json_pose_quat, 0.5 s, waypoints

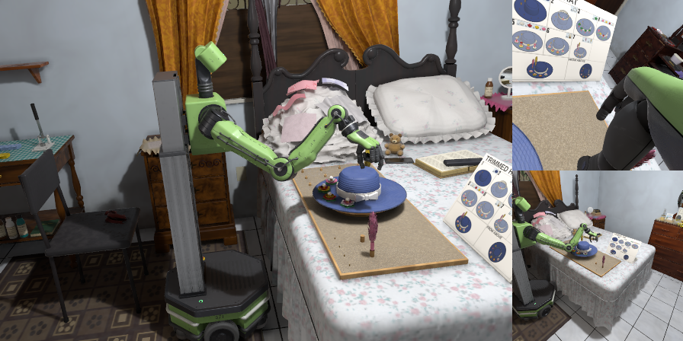R 614 -461 265, 8 -9 -99, 66 -74 12, 33, tips 15 14 124, 15 80 125, 7 44 74, -10 40 66. Base. Camera 60 -1944 872, 9 93 -36, 99 -12 -7
{"arm": {"position": [0.614, -0.461, 0.265], "rotation": [0.055, 0.933, 0.356, 0.024], "gripper": 0.033, "thumb": [0.015, 0.014, 0.124], "index": [0.015, 0.080, 0.125], "middle": [0.007, 0.044, 0.074], "ring": [-0.010, 0.040, 0.066]}, "base": [0.000, 0.000, 0.000]}

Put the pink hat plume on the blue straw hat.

{"arm": {"position": [0.557, -0.643, 0.223], "rotation": [0.086, 0.982, 0.167, 0.014], "middle": [0.007, 0.044, 0.073], "ring": [-0.010, 0.041, 0.066]}}
